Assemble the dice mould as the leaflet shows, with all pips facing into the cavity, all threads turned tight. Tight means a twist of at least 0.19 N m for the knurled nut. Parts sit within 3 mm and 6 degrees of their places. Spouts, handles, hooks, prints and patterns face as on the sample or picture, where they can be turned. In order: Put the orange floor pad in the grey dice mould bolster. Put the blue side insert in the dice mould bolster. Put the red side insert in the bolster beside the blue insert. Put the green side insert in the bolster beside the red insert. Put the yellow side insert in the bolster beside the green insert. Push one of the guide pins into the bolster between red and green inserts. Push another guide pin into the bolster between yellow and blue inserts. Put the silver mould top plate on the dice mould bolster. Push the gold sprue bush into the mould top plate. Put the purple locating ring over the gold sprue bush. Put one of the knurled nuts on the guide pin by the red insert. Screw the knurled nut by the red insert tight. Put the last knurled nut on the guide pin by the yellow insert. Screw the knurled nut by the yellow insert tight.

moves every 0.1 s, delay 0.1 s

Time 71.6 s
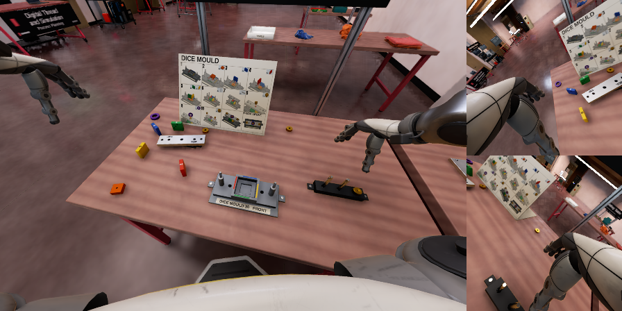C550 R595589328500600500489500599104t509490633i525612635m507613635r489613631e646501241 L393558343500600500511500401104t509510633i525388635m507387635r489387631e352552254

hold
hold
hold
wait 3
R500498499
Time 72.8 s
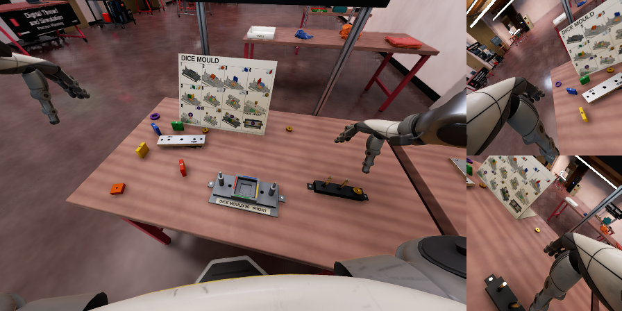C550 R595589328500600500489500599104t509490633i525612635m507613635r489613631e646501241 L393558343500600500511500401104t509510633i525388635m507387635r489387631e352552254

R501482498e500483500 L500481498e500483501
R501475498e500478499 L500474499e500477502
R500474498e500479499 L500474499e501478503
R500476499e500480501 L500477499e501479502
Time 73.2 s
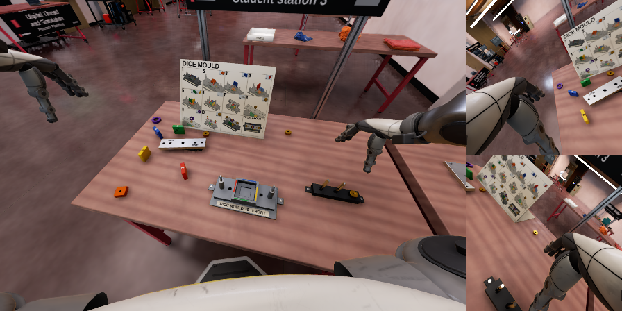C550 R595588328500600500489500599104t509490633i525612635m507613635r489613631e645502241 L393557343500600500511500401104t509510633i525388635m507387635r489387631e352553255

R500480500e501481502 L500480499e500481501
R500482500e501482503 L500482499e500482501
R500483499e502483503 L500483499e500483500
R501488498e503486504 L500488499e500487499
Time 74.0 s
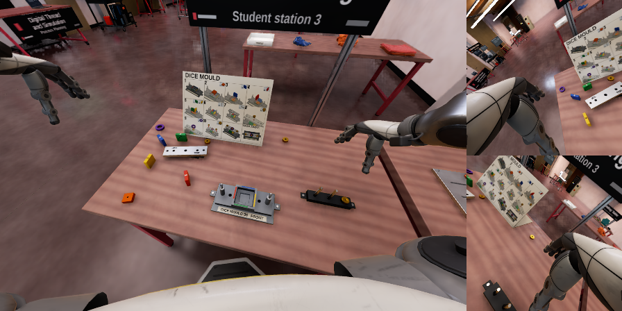C550 R595590328500600500489500599104t509490633i525612635m507613635r489613631e646501242 L393558343500600500511500401104t509510633i525388635m507387635r489387631e352552254

L500499498
B499504500
B498516500
B496532500
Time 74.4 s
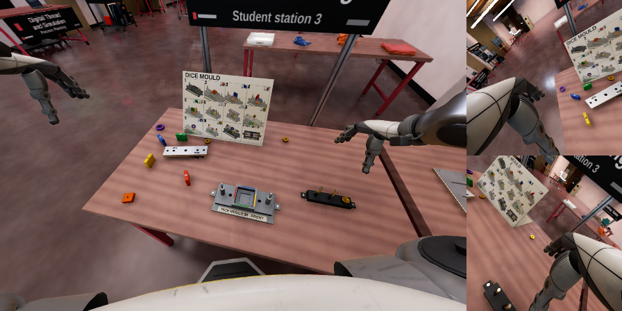C550 R595590328500600500489500599104t509490633i525612635m507613635r489613631e646501241 L393558343500600500511500401104t509510633i525388635m507387635r489387631e351552254

B494545500
B493549500
B493545500
B495533500
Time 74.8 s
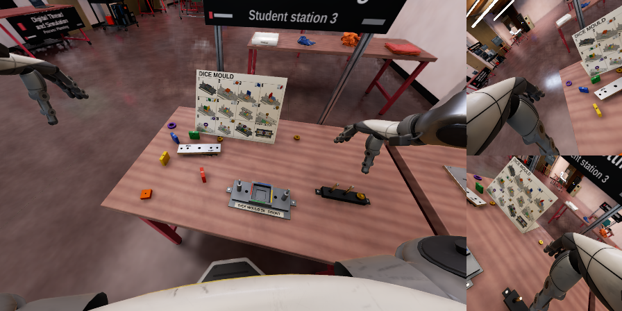C550 R595589328500600500489500599104t509490633i525612635m507613635r489613631e649501242 L392559343500600500511500401104t509510633i525388635m507387635r489387631e355552254

B498516499
hold
hold
hold
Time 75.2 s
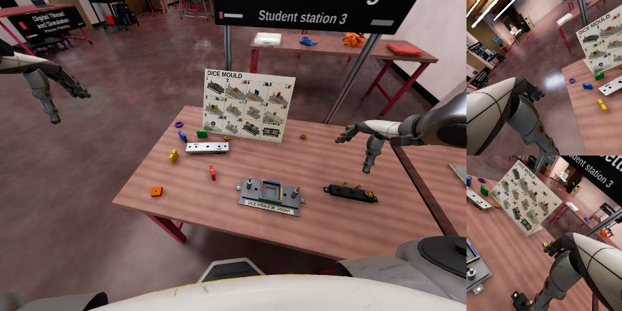C550 R595590328500600500489500599104t509490633i525612635m507613635r489613631e645501241 L394558343500600500511500401104t509510633i525388635m507387635r489387631e351552255

hold
hold
hold
hold
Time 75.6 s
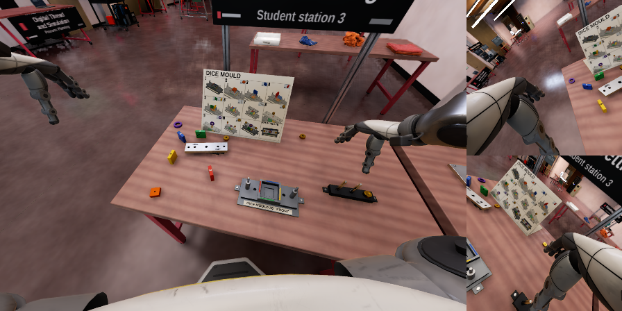C550 R595589328500600500489500599104t509490633i525612635m507613635r489613631e646501242 L393558343500600500511500401104t509510633i525388635m507387635r489387631e352552254

hold
hold
hold
Lm500501500
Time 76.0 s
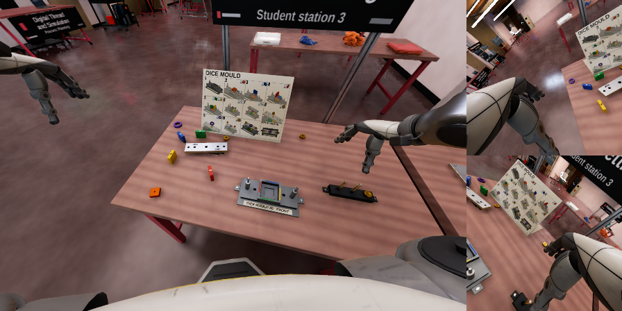C550 R595590328500600500489500599104t509490633i525612635m507613635r489613631e646501241 L393558343500600500511500401104t509510633i525388635m507387635r489387631e351552254

Li498500500m499513501r500507501
Li495500500m498546486r499535497
Li493500500m499557464r499565471
Li494500500m501545452r500556448
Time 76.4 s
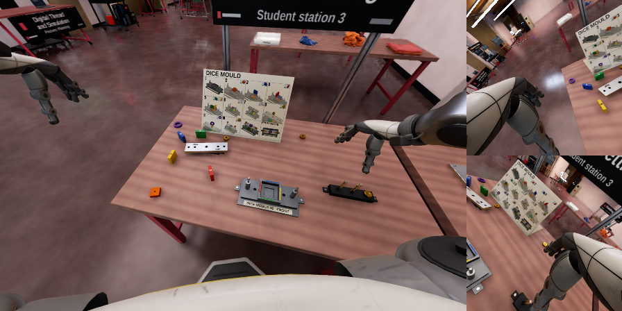C550 R595590328500600500489500599104t509490633i525612635m507613635r489613631e646501241 L393558343500600500511500401089t509510633i521388635m505422628r488412631e352552254

Lm501520464r500529447
Lm501505484
Lm501502493
Lm501500495r501500497
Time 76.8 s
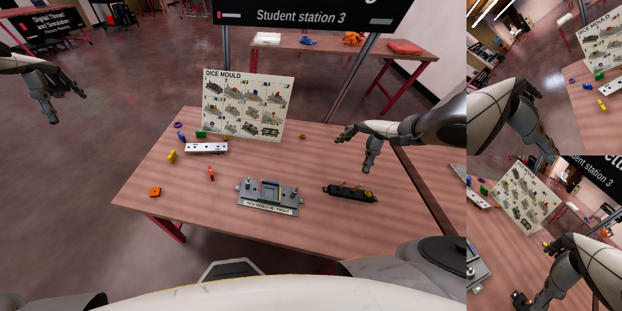C550 R595590328500600500489500599104t509490633i525612635m507613635r489613631e646501241 L393558343500600500511500401073t509510633i517388634m506453585r489457573e352552254

Lm500500496
hold
L501501498500501500500t501496501i500507501
L503505497500503500500t501492501i499510501
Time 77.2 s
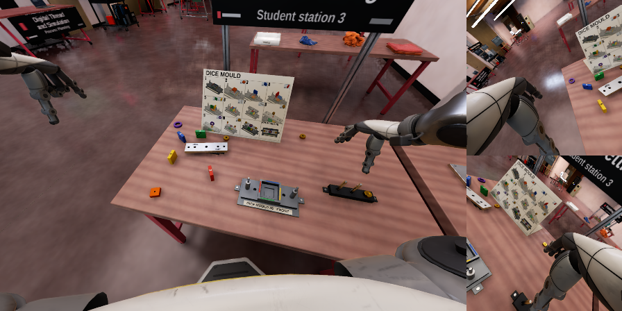C550 R595590328500600500489500599104t509490633i525612635m507613635r489613631e646501241 L393558343500600500511500401073t509510633i517388634m506453580r489457572e352552254

L506511495500505500500t502490501i500512501
L509519492500509500500t502490500i500510500
L513527490500514500500t502491500i500510500
L516534488500519500500t502491500i500511500
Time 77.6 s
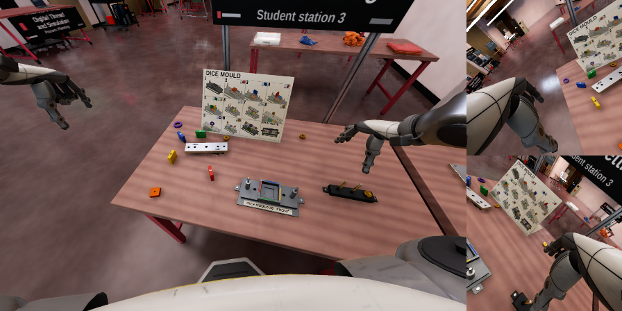C550 R595590328500600500489500599104t509490633i525612635m507613635r489613631e646501241 L396565341500600500501500400053t511497634i517403635m506453580r489457572e351555252

L518537487500522500500t502490500i500511500
L519539486500525499500t502490500i500505500
L519540486500526499500t502491500i500505500
L519541486500527500500t500496499i500508499r500500499e505531491
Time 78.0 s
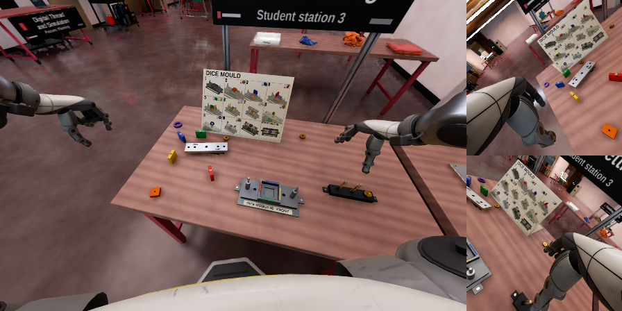C550 R595590328500600500489500599104t509490633i525612635m507613635r489613631e646501242 L404583336500600500464500407034t513484634i516415635m506453580r489457572e352568244

L519541486500528500500t500504500i500501500r499500500
L520540486500529500500t500502500i500499500r499500500
L520540486500529499500i500499500r500500501
L520540486500528499500t501485498i501515498m500500498r501500498
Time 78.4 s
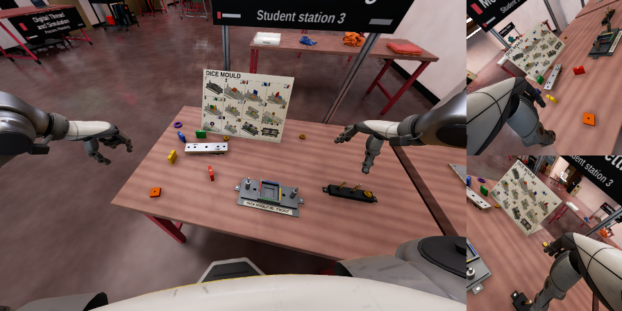C550 R595590328500600500489500599104t509490633i525612635m507613635r489613631e646501242 L412598331499600500433500426034t513485634i516417635m506453580r489457571e353577242

L519541486500527500500t500498500i499500500m500500501r501500500
L519541486500527500500t500500501m500500501
L518539487500526500500t499504501i499492501r500500501
L516537488500523500500e510522507
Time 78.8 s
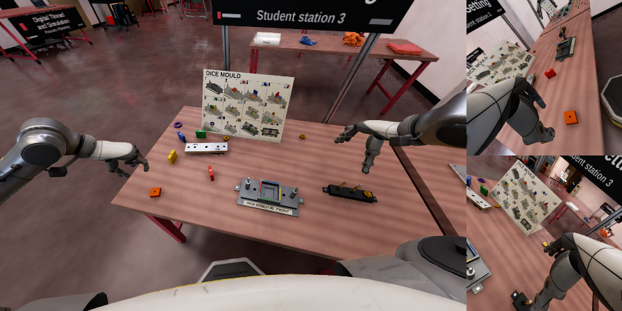C550 R595590328500600500489500599104t509490633i525612635m507613635r489613631e646501242 L421618325500600500408500462030t513482634i516418635m507453580r490457571e357587243

L514534489500519500500
L511529492500514500500
L507522494500510500500
L504515496500507500500
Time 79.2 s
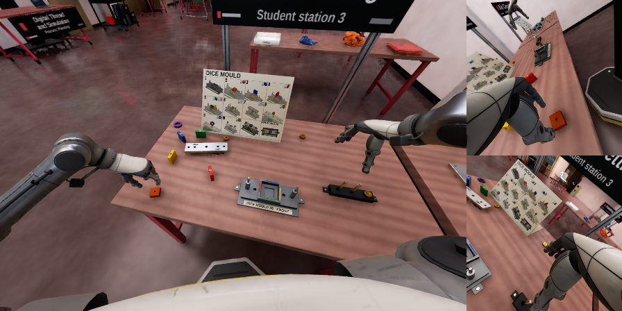C550 R595590328500600500489500599104t509490633i525612635m507613635r489613631e646501241 L425630322500600500401500483030t513481634i516417635m507453580r490457571e360594245

L502509498
L501505499500501500500
L500503499
hold
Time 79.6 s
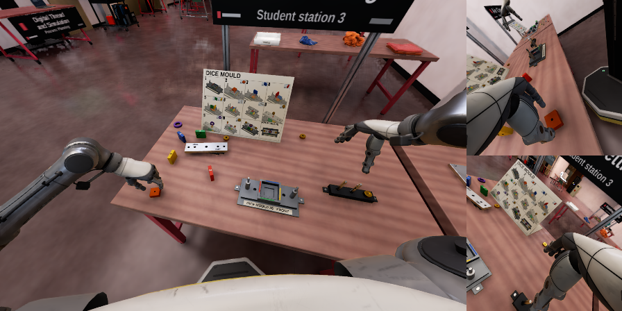C550 R595590328500600500489500599104t509490633i525612635m507613635r489613631e646501241 L426633321500600500401500486030t513481634i516417635m507453580r490457571e361595245

hold
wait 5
L499498498
hold
hold
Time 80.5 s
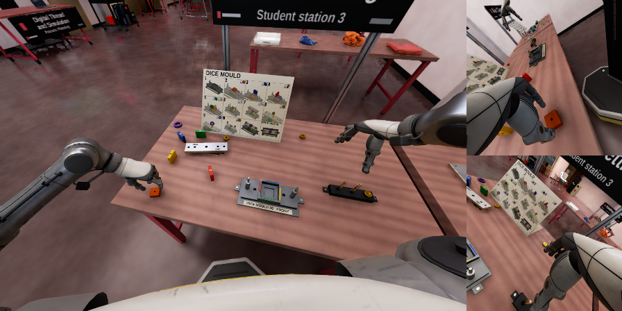C550 R595590328500600500489500599104t509490633i525612635m507613635r489613631e646501241 L426633321500600500401500486030t513481634i516417635m507453580r490457571e361595244

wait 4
L501503499
L503508499
L503512499
L502513499
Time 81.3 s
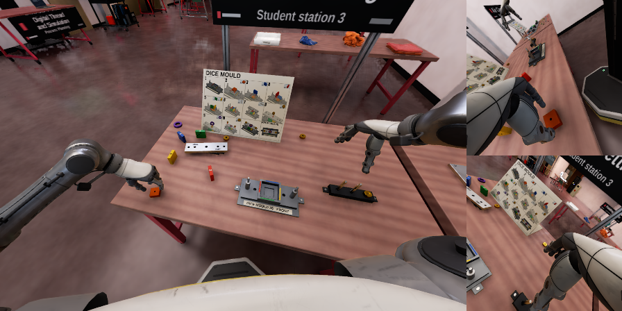C550 R595590328500600500489500599104t509490633i525612635m507613635r489613631e646501242 L426635321500600500401500486030t513481634i516417635m507453580r490457571e361596244

L500513499
L500512499
L500509499
L500506499
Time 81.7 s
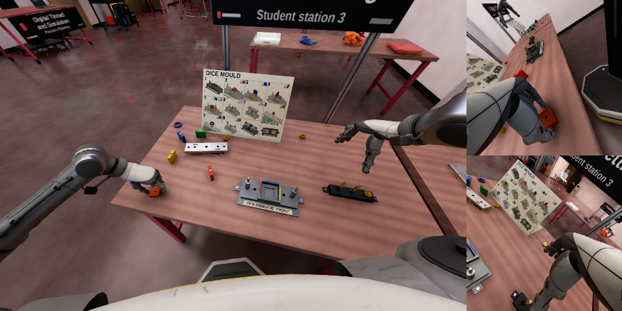C550 R595590328500600500489500599104t509490633i525612635m507613635r489613631e646501242 L427641321500600500401500486030t513481634i516417635m507453580r490457571e363599244

L499505499
L499505499
hold
hold
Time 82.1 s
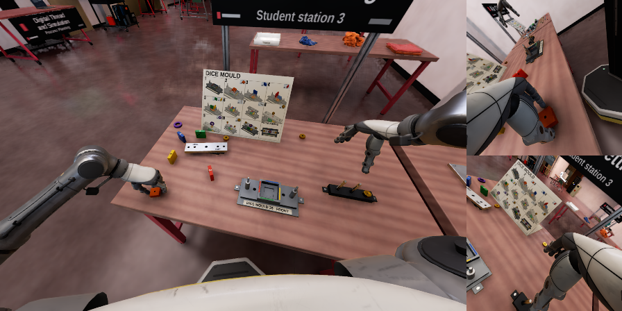C550 R595590329500600500489500599104t509490633i525612635m507613635r489613631e646501242 L427641322500600500401500486030t513482634i516418635m507453580r490457571e363599244

L499501499i500499500
L499497499t500496500i500501500
L499496499t501493500i500505500
Lt501495500
L500498498t501495500i500505500
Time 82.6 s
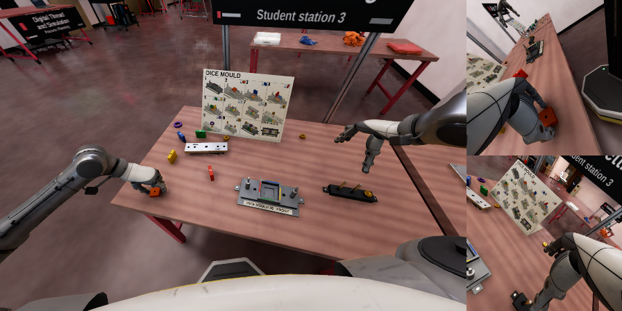C550 R595590328500600500489500599104t509490633i525612635m507613635r489613631e646501241 L427640321500600500401500486024t514477634i516420635m507453580r490457571e363598244

Lt501496500i500505500
Lt501496500i500505500
Lt501496500i500505500
Lt500497499i500503499m500500499
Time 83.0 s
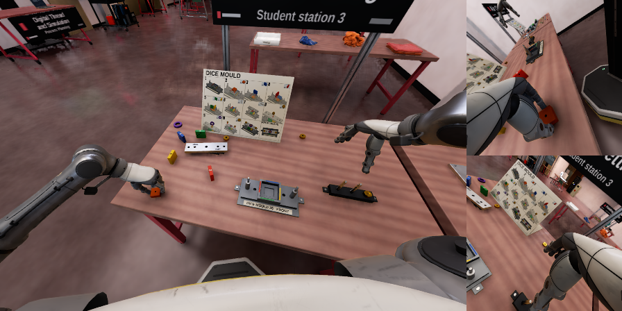C550 R595590328500600500489500599104t509490633i525612635m507613635r489613631e646501241 L427640321500600500401500486019t515474635i516424636m507453580r490457571e363598244

Lt501493498i501507498m500500497r500500497
Lt501493498m500500496
Lt501492499r500500497
Lt500492499m500500497r500500497
Lt500493499m500500497r500500497
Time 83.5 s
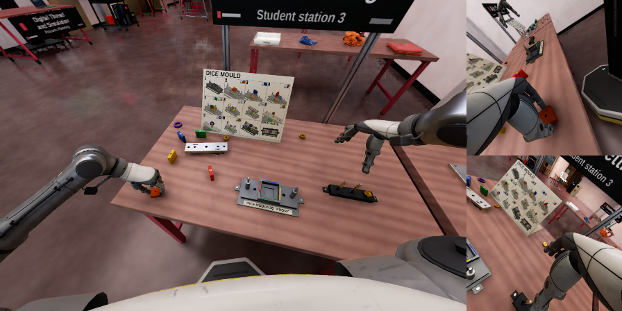C550 R595590328500600500489500599104t509490633i525612635m507613635r489613631e646501241 L427640321500600500401500486018t515473634i517425635m507453576r490457568e363598244

Lt500493498m500500497r500500497
Lt500493498m500500497r500500497
L500498499
L500494499t500493499m500499497r500499498
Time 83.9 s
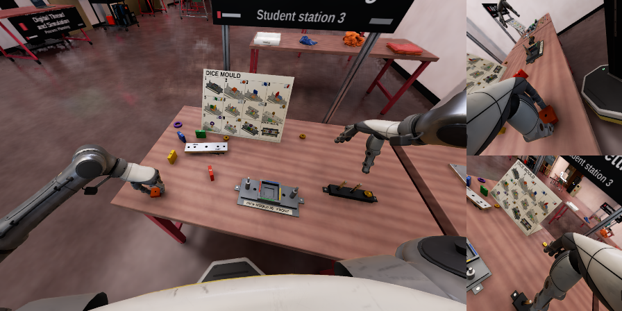C550 R595590328500600500489500599104t509490633i525612635m507613635r489613631e646501241 L427640321500600500401500486017t515473634i517425635m507453572r490456564e363598244

L500487499500501500500
L501476499500505500500
L504465499500510500500t500493499r499498499
L509457499500514500500
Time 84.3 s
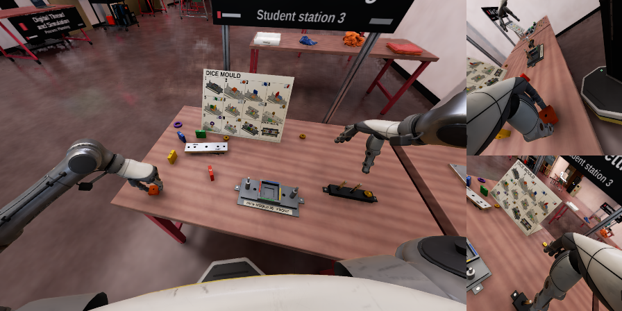C550 R595590328500600500489500599104t509490633i525612635m507613635r489613631e646501242 L427633321500600500400500491018t515473634i517425635m507452570r490455562e362596245

L516454499500517500500
L527457499499519500500e508489543
L538464499499520500500e517496551
L547475499499522500500
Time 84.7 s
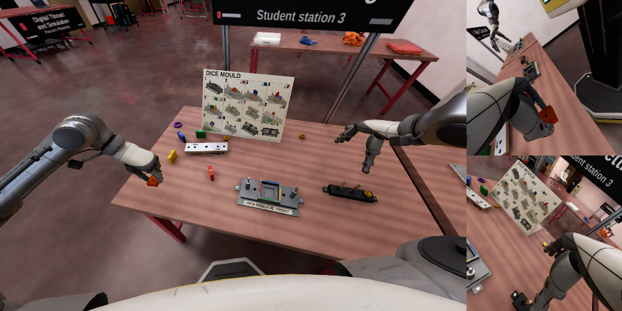C550 R595590328500600500489500599104t509490633i525612635m507613635r489613631e646501242 L436615321500600500401500515018t515473634i517425635m507452570r489454562e361589258

L552486499500523500500
L555494499500523499500
L555498498500523499500
L555499498500524499500
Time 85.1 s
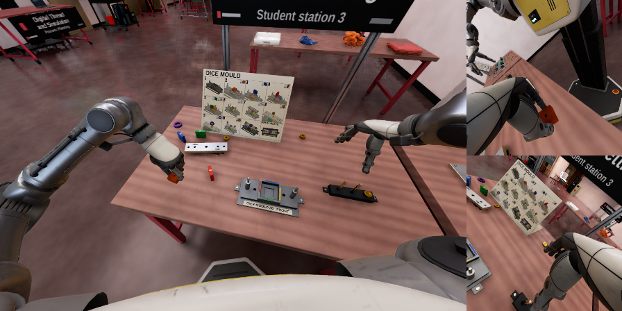C550 R595590328500600500489500599104t509490633i525612635m507613635r489613631e646501241 L460610321500600500414500551018t515473634i517425635m507452570r489454562e378591286

L554499498500525500500
L554499498500525499500e548490547
L554499499500524499500e549486543
L553499499500524499500e551481541
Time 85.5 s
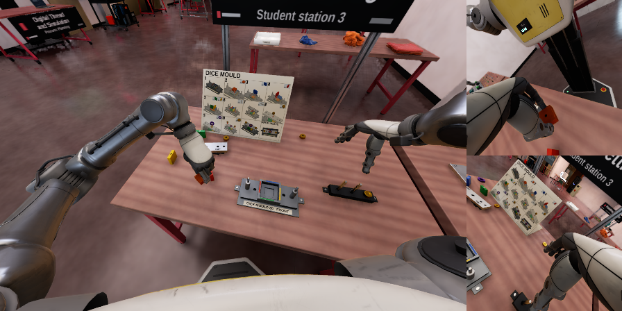C550 R595590328500600500489500599104t509490633i525612635m507613635r489613631e645501241 L483611321499600500437500578018t515473634i517425635m507452570r489454562e398588306

L553499498500524499500e554478538
L554499498501524499500e556475534
L554498498501523499500e559475529
L553499498500523499500e562471525
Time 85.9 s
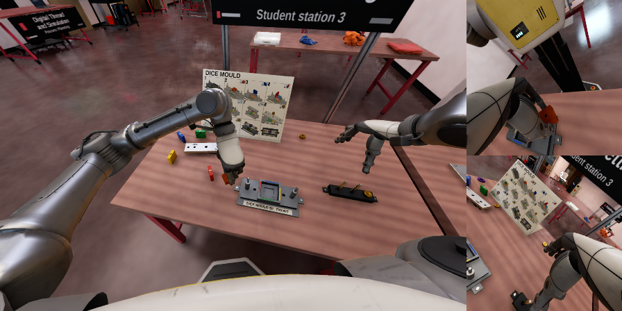C550 R595590328500600500489500599104t509490633i525612635m507613635r489613631e645501241 L506611321499600500468500595018t515473634i517425635m507452570r489454562e421578320

L553500498500522499500e563472519
L553504499501521499500e564473513
L551509498501520499500e566468509
L543518498501518499500e558473503
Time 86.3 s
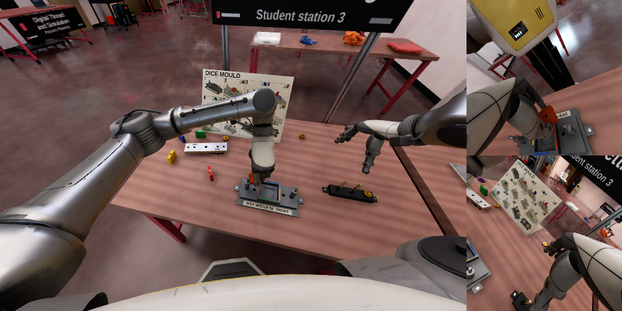C550 R594590328500600500489500599104t509490633i525612635m507613635r489613631e645501241 L525612321499600499496501600018t515473634i517425635m507452570r489454562e441569326

L534525499501516499500e550481498
L521528499501512499500e535496495
L511525499501509499500e523507494
L503519499501506499500e513508496
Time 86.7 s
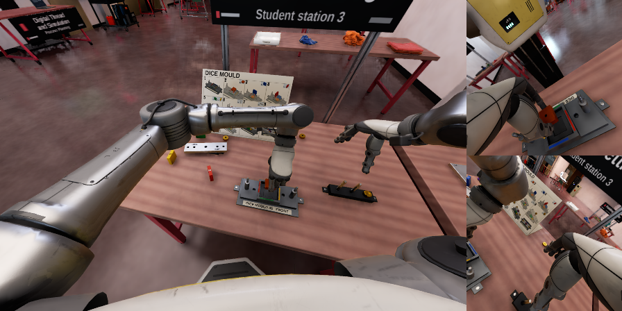C550 R594590328500600500489500599104t509490633i525612635m507613635r489613631e645501241 L538624320499600500518501598018t515473634i517425635m507452570r489454562e464563326

L500513499500503499500
L499506499500501499500
L499503499
hold
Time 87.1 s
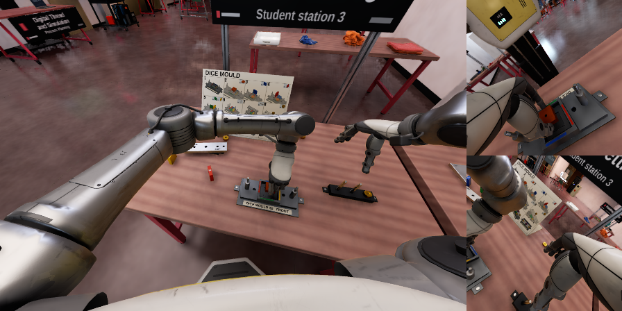C550 R594589328500600500489500599104t509490633i525612635m507613635r489613631e645501241 L539627321500600499521501598018t515473634i517425635m507452570r489454562e465564325

hold
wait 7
L498499499
hold
hold
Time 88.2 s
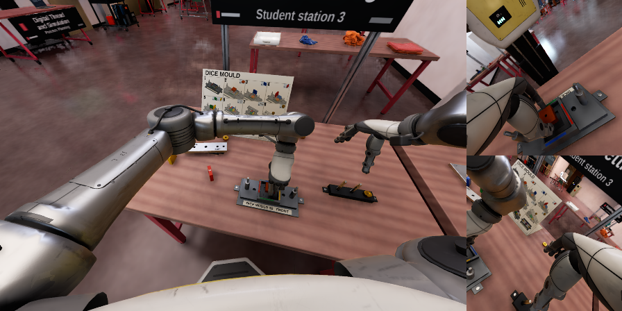C550 R594589328500600500489500599104t509490633i525612635m507613635r489613631e645501241 L539628321500600500521500598018t515473634i517425635m507452570r489454562e465565325

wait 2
L499501498501501500500
L500503498502502501500
L500506498
L499508499
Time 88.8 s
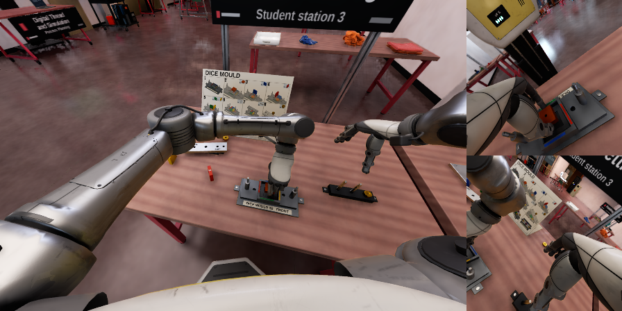C550 R594589328500600500489500599104t509490633i525612635m507613635r489613631e645501241 L539629320499600501523499597018t515473634i517425635m507452570r489454562e466565325

L499509499
L499508499
L499506499
L499504499
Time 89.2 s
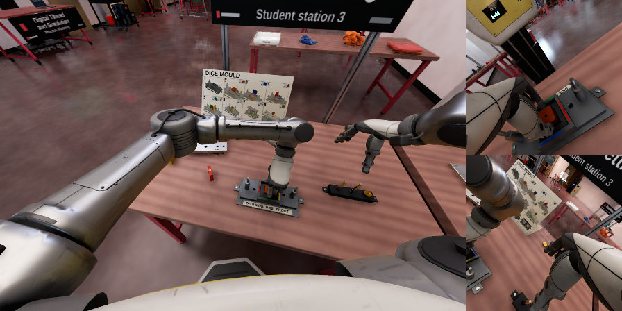C550 R594589328500600500489500599104t509490633i525612635m507613635r489613631e645501241 L539633320499600501523499597018t515473634i517425635m507452570r489454562e466567324

L499503499
L499503499
hold
hold
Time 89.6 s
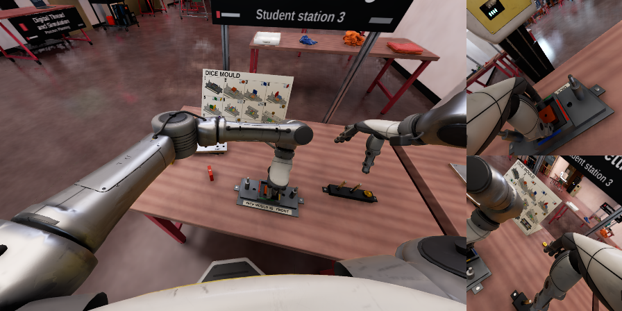C550 R594589328500600500489500599104t509490633i525612635m507613635r489613631e645501241 L539634321499600501523499597018t515472634i517425635m507452570r489454562e467568324

Lt500495499i500505500
Lt500498500i500502500
Lt500501500i500499500
L499498499
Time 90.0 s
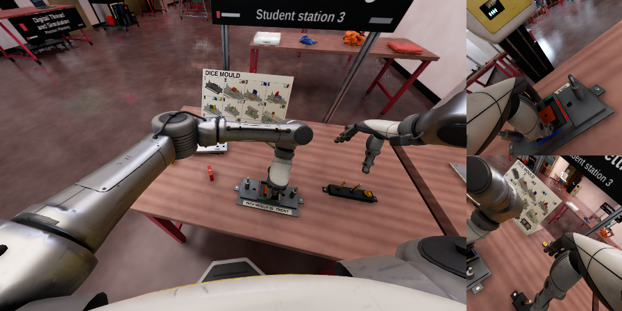C550 R594590328500600500489500599104t509490633i525612635m507613635r489613631e645501241 L539634321499600501523499597018t515472634i516424635m507452570r489454562e467568324

L499496499t500502500i500498500
L499494499
L499493499
L499492499t500502500
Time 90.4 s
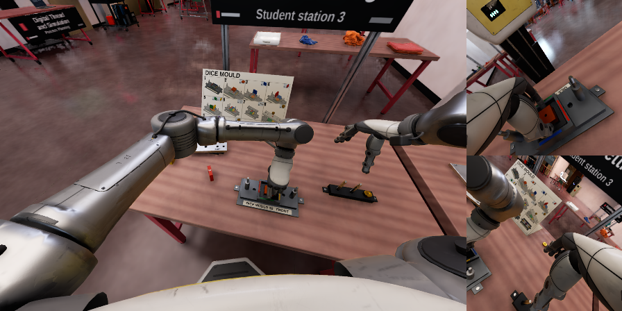C550 R594589328500600500489500599104t509490633i525612635m507613635r489613631e645501241 L539633321499600501523499597020t515474634i516422635m507452570r489454562e466567324

L499492499m500500501r500500501
L499494498t500502500m500501505r500502505
L499496498i500501500m500501507r501502507
L499497499m500500506r501502507
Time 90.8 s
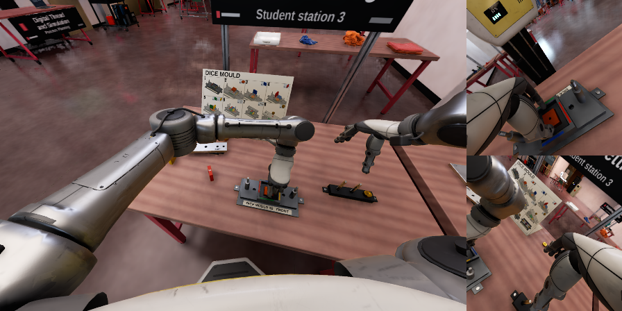C550 R594589328500600500489500599104t509490633i525612635m507613635r489613631e645501241 L539630320499600501523499597021t514475634i516422635m507453574r489456566e466566325

Lm500500502
Lm500500502
Lm500500502r500500501
hold
Lm500500502
L499498499t501498500i500501500m500500502r500500501
L499494499500499500500t501495500i500505500
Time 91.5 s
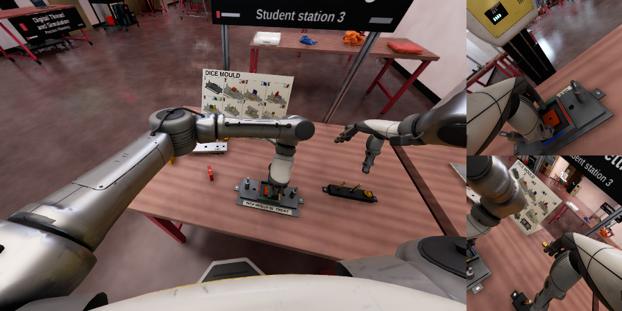C550 R594589328500600500489500599104t509490633i525612635m507613635r489613631e645501241 L539630321499600501523499597021t514476634i516423635m507453579r490456571e466566325

L499487499500497500500
L496478501500493499500t500498500i500502500e490488504
L491470504500488499500t500494499i500506499m500500498r500500498e482482507
L481468512500483500500t500499500i500502500m500499500r499500500
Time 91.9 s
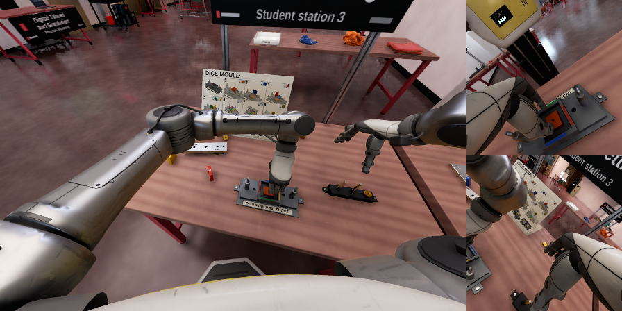C550 R594590328500600500489500599104t509490633i525612635m507613635r489613631e645501241 L538626321499600501518499598015t515471634i517427635m507453580r490456572e464563326

L473470519500480500500t500495499i500505499m500500499r500500499
L465478525499477500500t500502500i500498500m500500501r500500501
L461487528499475500500
L459494530499474500500
